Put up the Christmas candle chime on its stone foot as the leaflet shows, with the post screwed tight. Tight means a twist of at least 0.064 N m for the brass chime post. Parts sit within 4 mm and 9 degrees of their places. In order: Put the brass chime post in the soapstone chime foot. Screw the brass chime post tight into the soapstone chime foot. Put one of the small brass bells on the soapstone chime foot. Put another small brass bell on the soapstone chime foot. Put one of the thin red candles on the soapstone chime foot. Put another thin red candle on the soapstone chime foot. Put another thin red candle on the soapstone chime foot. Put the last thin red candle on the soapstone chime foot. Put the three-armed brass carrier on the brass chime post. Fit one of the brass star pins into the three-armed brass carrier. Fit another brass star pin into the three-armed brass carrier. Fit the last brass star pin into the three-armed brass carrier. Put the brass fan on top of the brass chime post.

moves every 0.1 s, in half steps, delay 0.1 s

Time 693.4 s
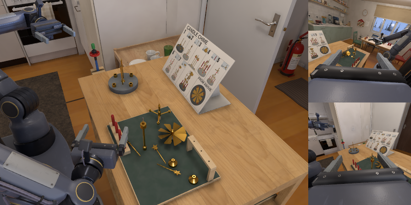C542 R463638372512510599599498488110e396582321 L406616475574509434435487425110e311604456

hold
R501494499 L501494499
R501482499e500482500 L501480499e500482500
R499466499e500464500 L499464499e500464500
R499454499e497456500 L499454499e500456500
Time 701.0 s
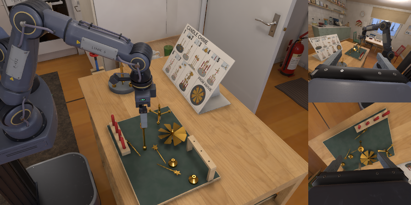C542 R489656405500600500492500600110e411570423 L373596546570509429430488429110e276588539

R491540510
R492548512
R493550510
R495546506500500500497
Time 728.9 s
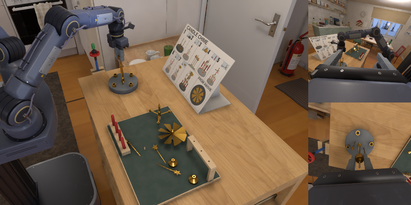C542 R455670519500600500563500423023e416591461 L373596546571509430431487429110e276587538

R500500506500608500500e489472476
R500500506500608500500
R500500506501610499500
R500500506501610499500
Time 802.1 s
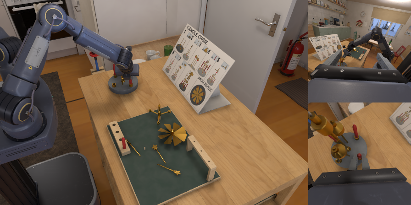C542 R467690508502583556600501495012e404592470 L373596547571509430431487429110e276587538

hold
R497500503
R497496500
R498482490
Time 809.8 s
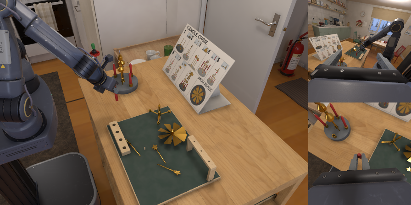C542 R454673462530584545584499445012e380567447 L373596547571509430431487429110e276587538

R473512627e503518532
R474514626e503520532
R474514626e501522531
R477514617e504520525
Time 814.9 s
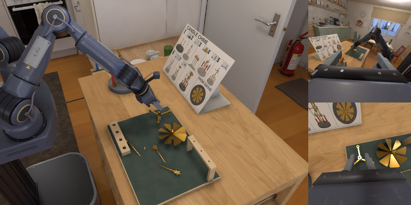C542 R504689450554583517530500405032e410593468 L373596547571509430431487429110e276587538

hold
hold
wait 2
R497500506
hold
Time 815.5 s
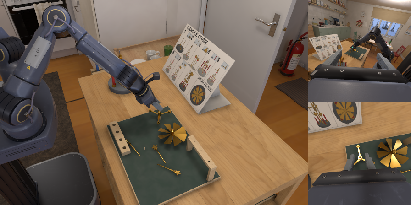C542 R504689450554583517530500405032e410593468 L373596546571509430431487429110e276587538

hold
hold
R497522503500502500497
R497542500
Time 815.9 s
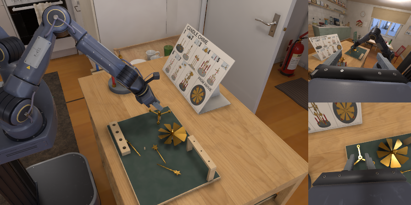C542 R504689451554582517530500405032e410593468 L373596546571509430431487429110e276587538

R499548501e563530476
R499540504e557530479
R497524503e549522477
hold
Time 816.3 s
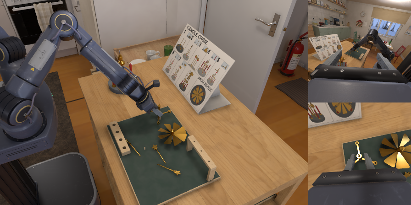C542 R504699450554583516529500404029e414597469 L373596547571509430431487429110e276587538

hold
R499500504500500500497
hold
R499500504500500500497
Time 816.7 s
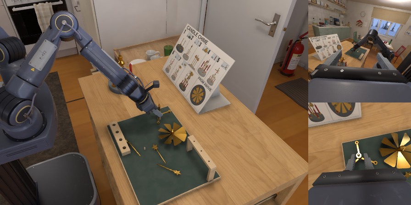C542 R504699450554582516529500404026e414598469 L373596547571509430431487429110e276587538

hold
R499500504500500500497
hold
R497502503500500500497
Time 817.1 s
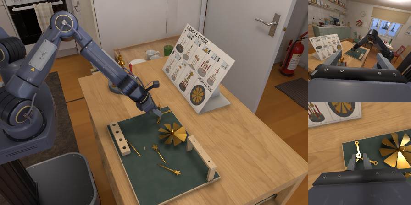C542 R504699450554582516529500404020e414598469 L373596546571509430431487429110e276587538

hold
R499500504501502501497
R499500504
R499500504500500500497
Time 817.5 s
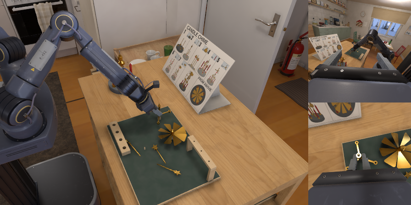C542 R504699450554582516528500404014e414598469 L373596546571509430431487429110e276587538

hold
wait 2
R497478503
R496454507499498501500
R493438526499488501500
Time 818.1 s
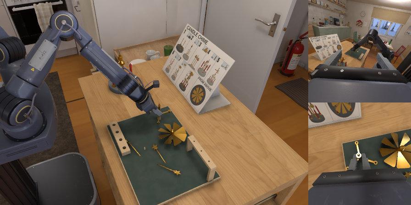C542 R504697450555582517529500404014e414597468 L373596547571509430431487429110e276587538

R489434550500474500500
R481438580500458500500e507472466
R473444603500446500500e510478468
R472448613500442500500
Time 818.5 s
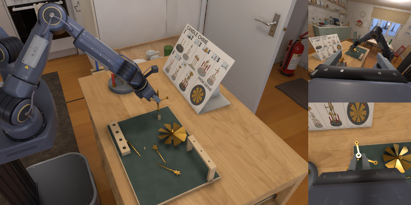C542 R502683460550582526546500411014e407590467 L373596546571509430431487429110e276587538

R471448612499442501500
R465448606499440501500
R458448602500438500500
R445446596501438501500
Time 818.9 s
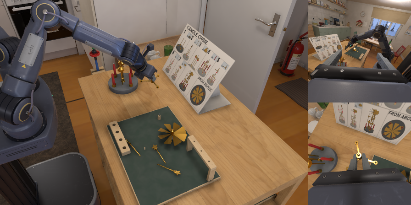C542 R495672484534583545581500441014e403586465 L373596547571509430431487429110e276587538

R432446586501440501500
R420446578500440500500e511478467
R411448570500440500500e506478470
R408448565500440500500
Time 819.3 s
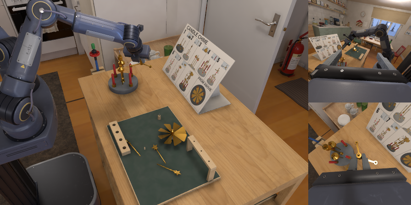C542 R481659503509583556599500484014e400583463 L373596547571509430431487429110e276587538

R409450563500442500500
R416454559500446503500
R427464550500452503500
R455496532500470500500
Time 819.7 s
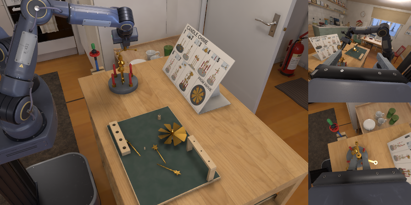C542 R461648516484583554596500528014e397581463 L373596547571509430431487429110e276587538

R481524515500488500500
R495522506
hold
R499500501500500500500
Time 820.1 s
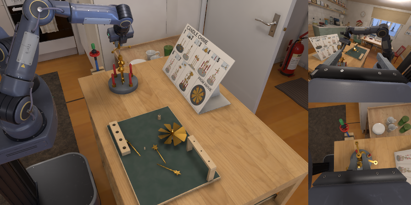C542 R455649520477582551591500541014e397582464 L373596547571509430431487429110e276587538

hold
R500502503
R500512503
R500524503
R500528503
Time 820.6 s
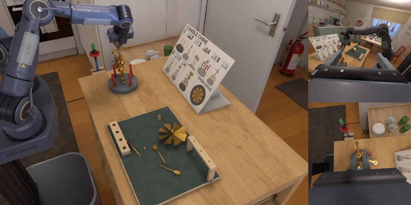C542 R455650520477582552591500542014e397582464 L373596547571509430431487429110e276587538

R501528501
R501526501
R500524503
R500516503
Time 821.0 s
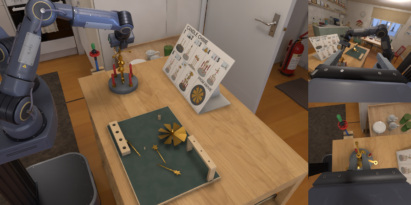C542 R455656520476582552591500542014e398584466 L373596547571509430431487429110e276587538

hold
hold
R500502503500500500510
hold
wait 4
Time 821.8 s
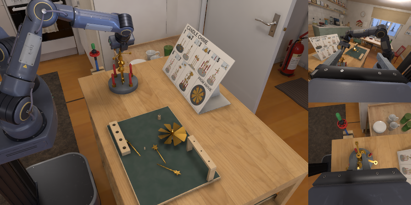C542 R455658520476582552591500542014e399584466 L373596547571509430431487429110e276587538

hold
hold
hold
hold
R501492496
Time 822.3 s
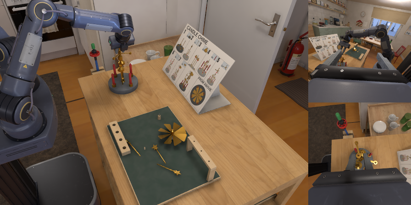C542 R455658520476582552591500542024e399584466 L373596547571509430431487429110e276587538

R505476486e516480465
R509464478
R510458477
R512456475
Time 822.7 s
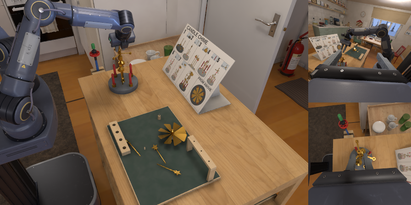C542 R457652516476582552591500542024e398583464 L373596547571509430431487429110e276588538

R513456474
R510450480
R505444488
R501444496
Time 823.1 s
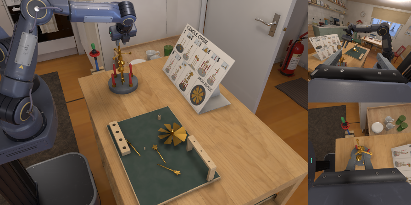C542 R459641511477582552591500542024e398579459 L373596547571509430431487429110e276587538

R500450500
R501468501
R500486503
hold
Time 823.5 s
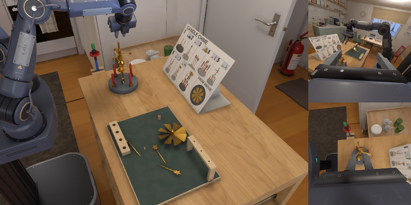C542 R460632510477582552591500542024e398577457 L373596547571509430431487429110e276587538

hold
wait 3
R500502500
hold
hold
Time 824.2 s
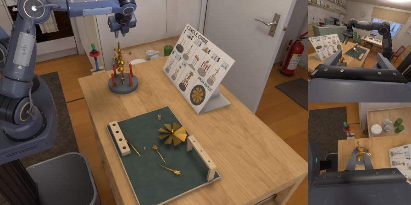C542 R459632510476582552591500542024e398577457 L373596547571509430431487429110e276587538

R500502503
hold
B500499500
B500490501
B500475503
B500462504
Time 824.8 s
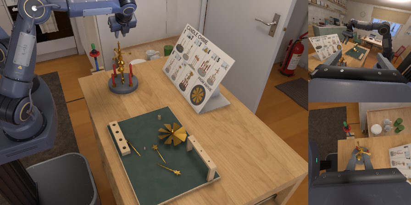C542 R460632510476582552591500542024e399577455 L373596546571509430431487429110e277587536

L503496497501500499500 B500457504
L500498503 B500462504
B500475503
hold
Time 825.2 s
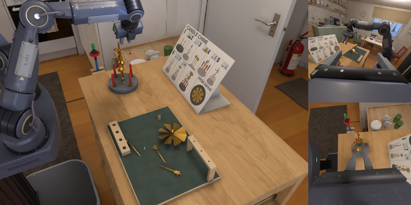C542 R467632494476582552590500543024e406577440 L380596529572510431432488428110e283587520

hold
L515494487
L515498487501502501500
hold
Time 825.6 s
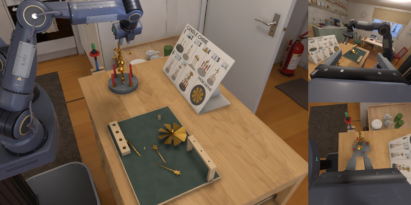C542 R466632492476582551590500543024e408577436 L379596527572509431433488427110e283587515

L498506511
hold
Le499490480
hold
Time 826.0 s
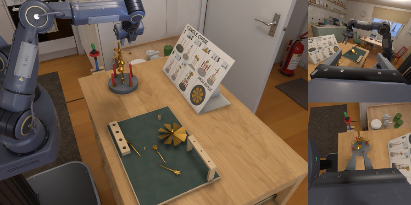C542 R468632492476582552590500543024e408577437 L380596527572509431432488428110e284587516

L502504510
R504508496497506500500 L502506510 B500500500
R517522470493522502500
R534538439486542503500
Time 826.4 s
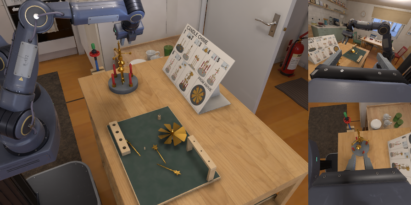C542 R468633491478583551592500539024e407576437 L380596528571509431432488428110e285586517

R543548415480556504500
R549556399478564504500 L500502508
R551558395478566504500e505496491
R553560392476568505500e513506504
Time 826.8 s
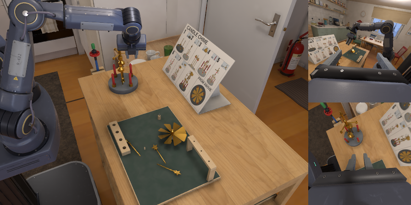C542 R476642474494588546600505503024e403574435 L380596527571509431432488428110e284586517

R552560393476568505500e524514509
R549560390476568505500e537522513
R549560387478568507500
R548560389481568509503
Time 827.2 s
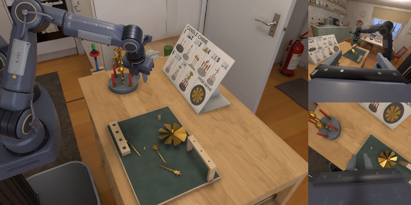C542 R487654449510595529587505452024e404578441 L380596528572509431432488428110e284586517

R546560390484570515500
R542560392488568519500
R541560394492568520500
R540558398495566520500
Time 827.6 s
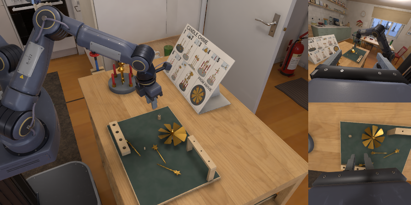C542 R497667424510599511550505414027e417587445 L380596528572509431432488428110e284586516

R540558398497566521500e624572442
R538560396495568523500
R540560398495568523500
R538558402497566521500
